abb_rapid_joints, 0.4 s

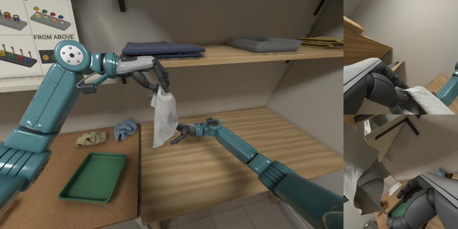R joints 39 31 -35 79 125 -63 3, 474 -71 243, -53 84 -9, 84 53 -1, 43, tips 15 18 124, 21 76 125, 4 76 125. L joints 76 14 -38 90 99 -67 -27, 475 -62 477, 0 -61 -79, 0 79 -61, 0, tips 15 -37 125, 22 -50 126, 5 -50 126. Torso joints 324. Base. Head -12 38. Camera 147 -18 633, 77 -16 -62, -21 -98 0
T_ROB_R: MoveAbsJ [39.2,30.9,-34.7,79.2,124.9,-63.1,3.1], vmax, fine, tool0;
T_ROB_R: g_MoveTo 43.4;
T_ROB_R: Set_thumb [15.1,18.0,124.2];
T_ROB_R: Set_index [20.8,76.3,125.1];
T_ROB_R: Set_middle [4.4,76.4,125.0];
T_ROB_L: MoveAbsJ [76.5,14.1,-37.6,89.7,99.2,-66.9,-26.8], vmax, fine, tool0;
T_ROB_L: g_MoveTo 0.0;
T_ROB_L: Set_thumb [14.8,-37.0,125.1];
T_ROB_L: Set_index [22.4,-50.3,125.7];
T_ROB_L: Set_middle [5.3,-50.2,126.4];
Set_torso [324.4];
Set_base [0.0,0.0,0.0];
Set_head [-12.0,38.1];

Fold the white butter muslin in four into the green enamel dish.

T_ROB_R: MoveAbsJ [43.7,26.1,-39.0,74.6,125.1,-66.1,2.3], vmax, fine, tool0;
T_ROB_R: g_MoveTo 43.9;
T_ROB_R: Set_thumb [15.3,17.6,124.2];
T_ROB_R: Set_index [20.8,76.5,125.1];
T_ROB_R: Set_middle [4.4,76.0,124.9];
T_ROB_L: MoveAbsJ [76.4,14.1,-37.6,89.7,99.2,-66.9,-26.8], vmax, fine, tool0;
T_ROB_L: Set_thumb [18.9,-70.5,109.4];
T_ROB_L: Set_index [17.7,-26.9,113.8];
T_ROB_L: Set_middle [5.0,-37.9,119.4];
Set_base [-0.1,0.2,0.0];
Set_head [-12.1,38.1];
